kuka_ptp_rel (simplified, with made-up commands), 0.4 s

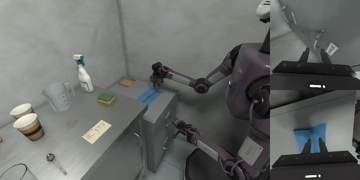R joints 30 8 1 79 20 -108 -93, 588 -315 762, 5 -2 -100, -94 34 -5, 26. L joints 1 12 -53 81 -8 -16 -54, 389 -135 565, 44 -68 -58, 69 -15 71, 40. Torso joints 616. Base. Camera 329 652 1401, 37 -76 -54, -92 -38 -9

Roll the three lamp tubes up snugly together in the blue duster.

R: PTP_REL {A1 -7.13, A2 1.00, A3 -1.95, A4 9.64, A5 3.52, A6 -1.43, A7 0.39}
L: PTP_REL {A1 0.08, A2 -0.08, A3 0.02, A4 -0.25, A5 -0.05, A6 0.12, A7 0.02}
